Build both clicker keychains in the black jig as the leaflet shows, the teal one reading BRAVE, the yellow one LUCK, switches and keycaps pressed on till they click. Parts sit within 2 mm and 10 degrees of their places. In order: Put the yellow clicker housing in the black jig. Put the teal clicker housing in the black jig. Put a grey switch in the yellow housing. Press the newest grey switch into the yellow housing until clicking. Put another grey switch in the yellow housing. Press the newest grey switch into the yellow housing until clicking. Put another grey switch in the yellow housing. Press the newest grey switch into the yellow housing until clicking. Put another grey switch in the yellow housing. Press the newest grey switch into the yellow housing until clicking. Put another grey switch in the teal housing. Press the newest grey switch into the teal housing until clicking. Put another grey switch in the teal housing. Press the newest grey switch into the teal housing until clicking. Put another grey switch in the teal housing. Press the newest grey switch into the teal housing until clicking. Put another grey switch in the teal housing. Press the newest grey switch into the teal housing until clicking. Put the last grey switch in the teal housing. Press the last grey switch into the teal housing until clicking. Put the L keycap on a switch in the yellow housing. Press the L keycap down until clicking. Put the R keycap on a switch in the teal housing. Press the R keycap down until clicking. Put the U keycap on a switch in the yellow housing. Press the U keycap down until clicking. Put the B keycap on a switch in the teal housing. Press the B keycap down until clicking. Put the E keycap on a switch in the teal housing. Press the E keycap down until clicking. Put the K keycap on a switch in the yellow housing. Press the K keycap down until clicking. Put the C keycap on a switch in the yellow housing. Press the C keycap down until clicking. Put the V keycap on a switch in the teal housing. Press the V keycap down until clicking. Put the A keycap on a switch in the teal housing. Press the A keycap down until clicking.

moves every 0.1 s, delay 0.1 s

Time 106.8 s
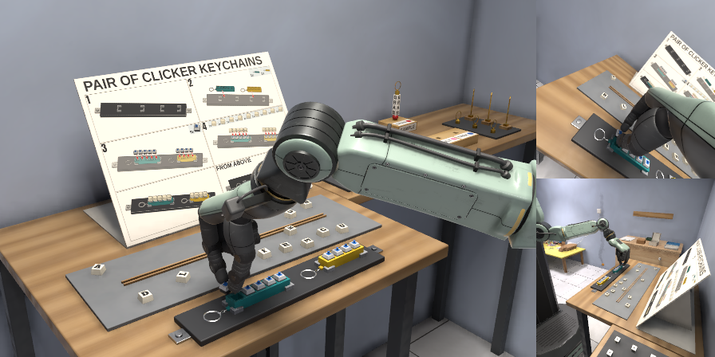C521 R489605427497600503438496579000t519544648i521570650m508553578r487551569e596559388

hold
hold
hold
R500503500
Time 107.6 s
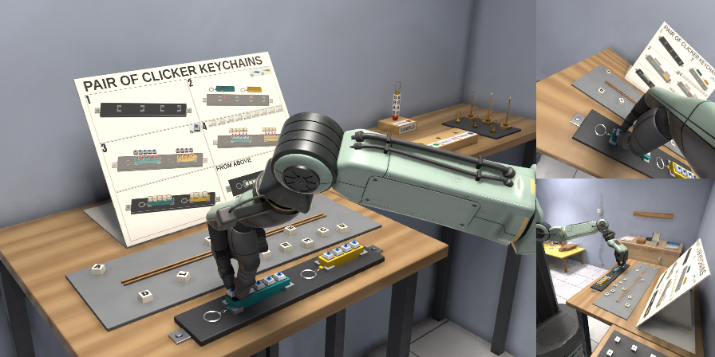C521 R491607426498600503445497583000t519544648i521570650m508553578r487551569e597559387

R501503500
hold
hold
R499503500
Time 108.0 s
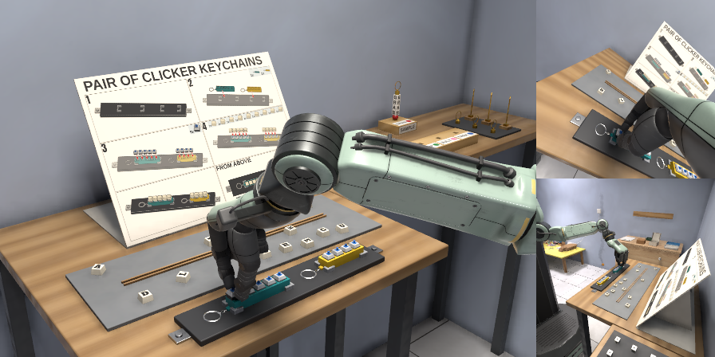C521 R491607426498600503445497583000t519544648i521570650m508553578r487551569e597559387

R499502500
R500502501
R501502502
R502502500t502506499i501495499
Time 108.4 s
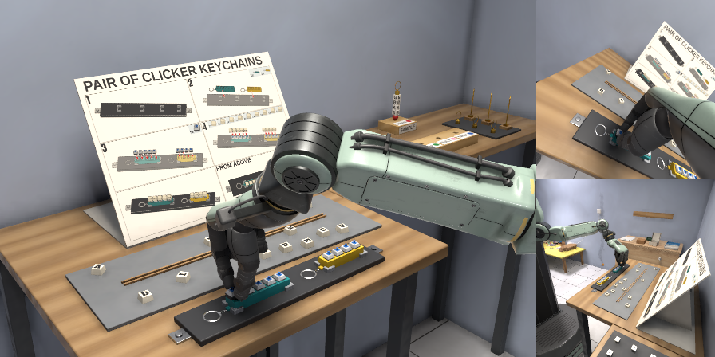C521 R491607426498600503445497583000t519544648i522570650m508553578r487551569e597559388

R503502499
R501502498
hold
R499503499
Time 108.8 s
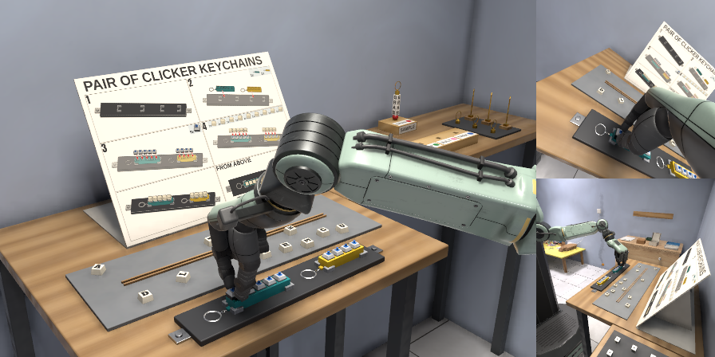C521 R491607426498600503445496583000t520545649i522570650m508553578r487551569e597559387

R500503500
R500503500
hold
hold
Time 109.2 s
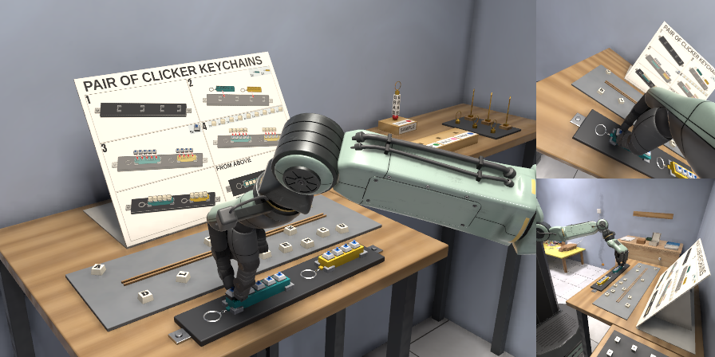C521 R491607426498600503445497583000t520544649i522570650m508553578r487551569e597559387

R500499500
R500496500
R500496500
R500497500
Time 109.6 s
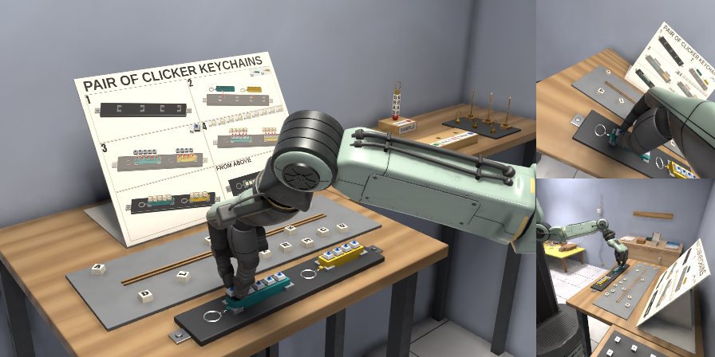C521 R491606426498600503445497583000t520544649i522570650m508553578r487551569e597559387

R500498500
hold
hold
hold
R502500501
